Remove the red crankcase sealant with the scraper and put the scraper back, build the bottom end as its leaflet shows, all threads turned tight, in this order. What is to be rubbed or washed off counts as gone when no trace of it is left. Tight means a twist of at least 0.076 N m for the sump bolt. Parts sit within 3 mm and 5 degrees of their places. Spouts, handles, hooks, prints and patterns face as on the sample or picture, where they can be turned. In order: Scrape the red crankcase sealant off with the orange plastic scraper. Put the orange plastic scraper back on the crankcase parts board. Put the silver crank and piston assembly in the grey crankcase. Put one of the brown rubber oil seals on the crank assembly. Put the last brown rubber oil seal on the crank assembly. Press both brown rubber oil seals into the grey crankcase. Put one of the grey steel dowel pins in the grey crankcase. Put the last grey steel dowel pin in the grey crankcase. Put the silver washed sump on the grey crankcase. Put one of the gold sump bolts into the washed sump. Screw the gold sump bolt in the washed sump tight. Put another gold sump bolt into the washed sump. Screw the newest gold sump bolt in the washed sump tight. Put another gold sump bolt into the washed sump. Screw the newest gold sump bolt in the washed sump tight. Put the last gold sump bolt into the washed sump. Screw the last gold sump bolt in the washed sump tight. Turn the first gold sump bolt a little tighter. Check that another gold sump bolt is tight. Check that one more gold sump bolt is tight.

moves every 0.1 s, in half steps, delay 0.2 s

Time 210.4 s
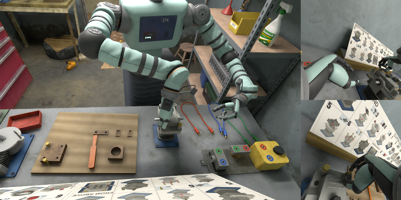C547 R520631340500600500482500402004t515527590i516551592m506537557e450568369 L577632359404526490490500600012t513478604i513444605m505463562e619624460

R497498501500382500500i499502500m500500502
R499498502500384500500m500500504
R500496500499390497500t500499501
R501496498499396497500m500500503
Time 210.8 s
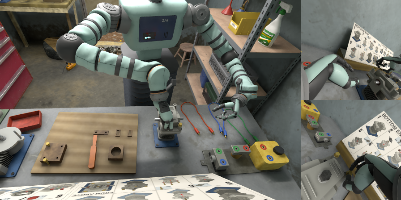C547 R519631340499600501555501416007t515525590i516554592m506537558e433573371 L576632359404526490490500600012t513478604i513444605m505463562e619624460

R501496498501396498500
R500496500501394498500t500501500i500498499
R502496501501402498500t500505500i500494500
R501496503501416498500i500495500
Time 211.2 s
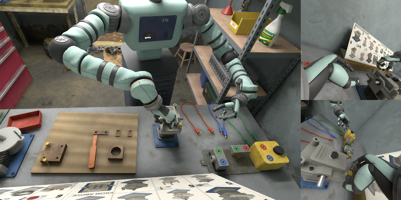C547 R520631339499600500600501491008t515525591i515554592m506537562e432579372 L576632359404526490490500600012t513478604i513444605m505463562e619624460

R501496503499472497500i500495500
R498498503498540499500t500499500i500500499
R495498504499582502500t500500498i501497498
R496498503500600500500t500504497i501493496m500500498
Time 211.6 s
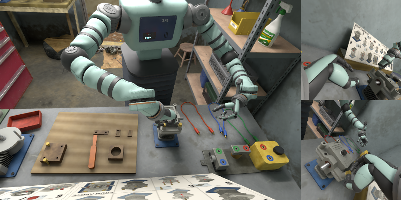C547 R520631339500600500598500518002t515528591i515549592m506537562e434581371 L576632359404526491490500600012t513478604i513444605m505463562e619624460

R496496503500604500500t501508496i502490495m500500497
R498496503500602500500
R498498503498604499500t501508497i502489495m500500497
R497498505498610499500
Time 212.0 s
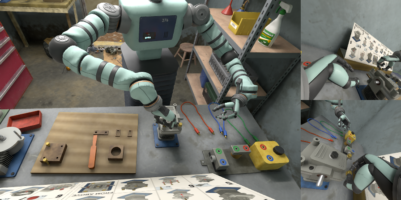C547 R519631339499600501580502439002t515528589i516549592m506537559e431572372 L576632359404526490490500600012t513478604i513444605m505463562e619624460

R497498505498616499500m500500497
R500498504497618501500i502489494
R500498504499612502500t500505498i501493497m500500499
R500498504499598502500t500501500i500499500m500500501e598470500
